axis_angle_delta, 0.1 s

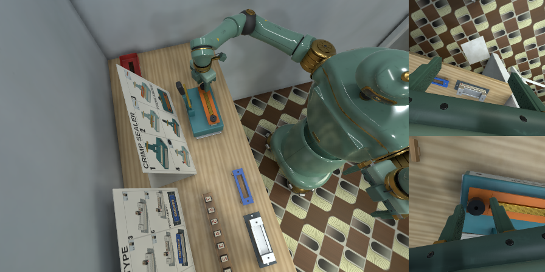R 598 -366 101, 0 0 -100, -26 97 0, 42. L 381 239 277, 0 0 -100, 0 100 0, 110. Base. Camera 793 144 876, -13 -35 -93, -92 39 -2

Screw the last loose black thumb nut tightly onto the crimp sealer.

right position: 0.0 0.0 0.0; rotation: 0.00 0.01 1.00 25.4
left position: 0.0 0.0 0.0; rotation: -0.10 -0.99 0.00 0.1
base: 0.0 0.0 0.0
